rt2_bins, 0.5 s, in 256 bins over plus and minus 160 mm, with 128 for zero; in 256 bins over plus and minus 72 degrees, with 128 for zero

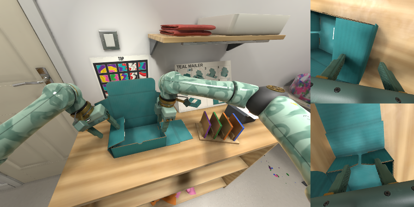R 535 -140 76, 0 12 -99, -100 -1 0, 55. L 550 97 86, 0 -40 -92, 0 92 -40, 75. Base. Head -15 36. Camera 215 -22 445, 78 -21 -59, -26 -97 0

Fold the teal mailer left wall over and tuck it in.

0 128 128 128 128 128 128 125 129 110 128 119 128 127 143 128 128 128 128 128
